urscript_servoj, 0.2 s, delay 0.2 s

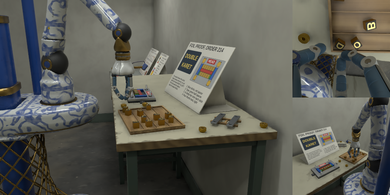R joints 26 5 0 131 1 44 86, 344 -134 79, 0 1 -100, -37 -93 -1, 21, tips 0 -39 147, 7 4 147, -7 4 147. Torso joints 507. Base. Camera 291 -1189 359, 13 96 -26, 99 -14 -2
servoj([0.4502, 0.0908, 0.0056, 2.2896, 0.0093, 0.7683, 1.5009])
rq_move(216)
set_thumb([0.000, -0.039, 0.147])
set_index([0.007, 0.004, 0.147])
set_middle([-0.007, 0.004, 0.147])
set_torso([0.507])
set_base([0.000, 0.000, 0.0000])

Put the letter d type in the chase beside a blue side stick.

servoj([0.4594, 0.1397, -0.0111, 2.3118, 0.0010, 0.6966, 1.5261])
rq_move(218)
set_base([0.000, 0.000, -0.0001])
